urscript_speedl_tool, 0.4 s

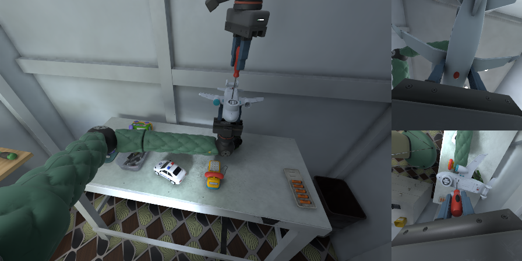R 118 138 463, -1 100 2, -34 -2 94, 22. L 123 287 488, 0 -100 0, -99 0 16, 51. Base. Head 9 39. Camera 684, 0 64 77, 100 0 0

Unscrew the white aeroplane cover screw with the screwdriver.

speedl(in_tool([0.000, 0.000, 0.022, -0.01, -0.02, -0.33]), a=5) # right
rq_move(254) # right
speedl(in_tool([0.000, 0.000, 0.000, 0.00, 0.00, 0.00]), a=5) # left
rq_move(159) # left
set_base([0.000, 0.000, 0.000])
set_head([0.00, 0.00])
